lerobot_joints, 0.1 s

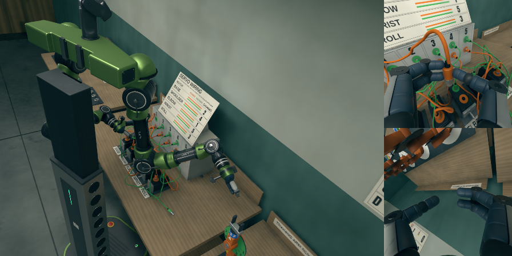R joints 58 -1 120 -57 -74 -103, 222 -698 365, 2 -62 -78, 68 58 -45, 29, tips 0 -24 129, 12 23 131, -12 23 130. L joints 7 -31 116 70 -95 -9, 343 36 270, 64 -73 -23, -77 -60 -23, 11, tips 0 15 127, 12 -14 130, -12 -12 129. Torso joints 825. Base. Camera -674 -961 1359, 69 42 -59, 59 -80 11
{"right_j1.pos": 58.1, "right_j2.pos": -0.6, "right_j3.pos": 120.5, "right_j4.pos": -57.3, "right_j5.pos": -73.8, "right_j6.pos": -102.9, "right_grip.pos": 23, "right_thumb_x.pos": 0.0, "right_thumb_y.pos": -23.5, "right_thumb_z.pos": 129.0, "right_index_x.pos": 11.5, "right_index_y.pos": 22.6, "right_index_z.pos": 130.7, "right_middle_x.pos": -11.5, "right_middle_y.pos": 23.0, "right_middle_z.pos": 130.5, "left_j1.pos": 7.2, "left_j2.pos": -31.4, "left_j3.pos": 116.1, "left_j4.pos": 70.3, "left_j5.pos": -95.1, "left_j6.pos": -9.1, "left_grip.pos": 8, "left_thumb_x.pos": 0.0, "left_thumb_y.pos": 14.6, "left_thumb_z.pos": 127.0, "left_index_x.pos": 11.5, "left_index_y.pos": -14.0, "left_index_z.pos": 129.9, "left_middle_x.pos": -11.5, "left_middle_y.pos": -12.1, "left_middle_z.pos": 129.3, "t1.pos": 824.5, "forward.pos": 0.0, "left.pos": 0.0, "turn_left.pos": 0.0}

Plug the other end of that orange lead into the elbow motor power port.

{"right_j1.pos": 58.0, "right_j2.pos": -0.6, "right_j3.pos": 120.4, "right_j4.pos": -57.4, "right_j5.pos": -73.8, "right_j6.pos": -102.9, "right_grip.pos": 23, "right_thumb_x.pos": 0.0, "right_thumb_y.pos": -23.3, "right_thumb_z.pos": 128.4, "right_index_x.pos": 11.5, "right_index_y.pos": 22.5, "right_index_z.pos": 129.9, "right_middle_x.pos": -11.5, "right_middle_y.pos": 23.1, "right_middle_z.pos": 130.4, "left_j1.pos": 5.1, "left_j2.pos": -34.1, "left_j3.pos": 106.7, "left_j4.pos": 76.7, "left_j5.pos": -91.3, "left_j6.pos": -19.7, "left_grip.pos": 0, "left_thumb_x.pos": 0.0, "left_thumb_y.pos": -0.9, "left_thumb_z.pos": 117.5, "left_index_x.pos": 11.5, "left_index_y.pos": 1.7, "left_index_z.pos": 121.2, "left_middle_x.pos": -11.5, "left_middle_y.pos": 1.4, "left_middle_z.pos": 121.4, "t1.pos": 824.5, "forward.pos": 0.0, "left.pos": -0.1, "turn_left.pos": 0.0}
